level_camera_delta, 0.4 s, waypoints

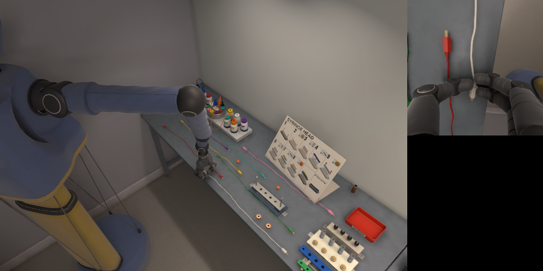R -127 1396 1072, 0 100 0, -78 0 -63, 1, tips 0 -14 159, 15 6 158, -15 12 159. Base. Camera 1402, -7 70 71, 99 10 0

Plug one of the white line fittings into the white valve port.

R500500500500500500499t500514492i500494497m500488495 B500500500
